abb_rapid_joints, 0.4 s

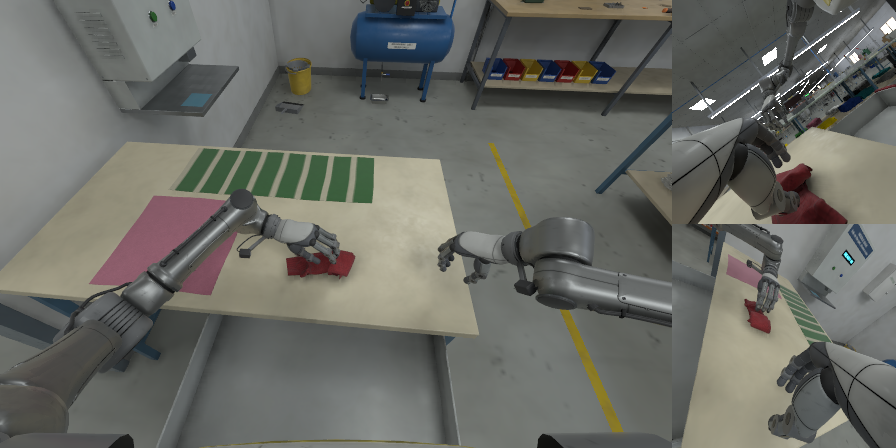R joints 21 80 -54 134 44 -37 24, 464 -287 924, 0 1 -100, 70 71 1, 40, tips 14 22 135, 25 79 135, 7 78 135, -11 79 131. L joints 30 29 -33 88 109 -70 -76, 534 30 872, -12 -57 -81, 18 79 -58, 42, tips 14 -21 134, 24 -80 136, 7 -80 135, -11 -80 131. Torso joints 813. Base. Head 0 50. Camera 132 -2 1506, 64 0 -77, 0 -100 0
T_ROB_R: MoveAbsJ [20.5,80.1,-54.4,133.8,43.6,-36.7,24.4], vmax, fine, tool0;
T_ROB_R: g_MoveTo 40.0;
T_ROB_R: Set_thumb [13.9,22.3,134.6];
T_ROB_R: Set_index [25.2,78.5,135.4];
T_ROB_R: Set_middle [6.6,78.4,135.4];
T_ROB_R: Set_ring [-11.2,79.4,131.1];
T_ROB_L: MoveAbsJ [29.8,29.2,-32.8,87.8,109.1,-70.1,-76.2], vmax, fine, tool0;
T_ROB_L: g_MoveTo 42.2;
T_ROB_L: Set_thumb [13.8,-21.5,134.4];
T_ROB_L: Set_index [24.5,-79.8,135.6];
T_ROB_L: Set_middle [6.7,-80.0,135.3];
T_ROB_L: Set_ring [-11.4,-80.2,131.4];
Set_torso [812.6];
Set_base [0.0,0.0,0.0];
Set_head [-0.1,50.3];

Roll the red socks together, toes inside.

T_ROB_R: MoveAbsJ [20.5,80.2,-54.4,133.8,43.6,-36.7,24.3], vmax, fine, tool0;
T_ROB_R: g_MoveTo 39.8;
T_ROB_R: Set_thumb [13.7,22.4,134.6];
T_ROB_R: Set_index [24.9,78.2,135.7];
T_ROB_R: Set_middle [6.6,78.2,135.5];
T_ROB_L: MoveAbsJ [36.5,34.0,-42.2,101.6,92.4,-66.9,-53.7], vmax, fine, tool0;
T_ROB_L: Set_thumb [13.9,-21.2,133.8];
T_ROB_L: Set_index [24.4,-79.6,135.5];
T_ROB_L: Set_middle [6.9,-80.6,135.7];
T_ROB_L: Set_ring [-11.4,-79.8,131.4];
Set_base [-0.1,0.0,0.0];
